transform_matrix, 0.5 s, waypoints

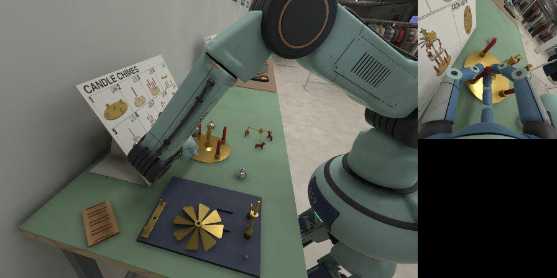R 463 -153 65, -29 -89 -35, -96 26 12, 12, tips 0 -16 147, 13 7 146, -10 6 145. Base. Camera 440 390 423, -5 -84 -55, -100 1 8
matrix: 0.014 -0.957 -0.290 0.463 -0.372 0.264 -0.890 -0.153 0.928 0.120 -0.353 0.065; gripper: 0.012; thumb: 0.000 -0.016 0.147; index: 0.013 0.007 0.146; middle: -0.010 0.006 0.145
base: 0.000 0.000 0.000

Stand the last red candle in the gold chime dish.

matrix: 0.014 -0.957 -0.291 0.463 -0.373 0.265 -0.889 -0.153 0.928 0.121 -0.353 0.065; gripper: 0.022; thumb: 0.000 -0.022 0.147; index: 0.018 0.010 0.146; middle: -0.017 0.009 0.145
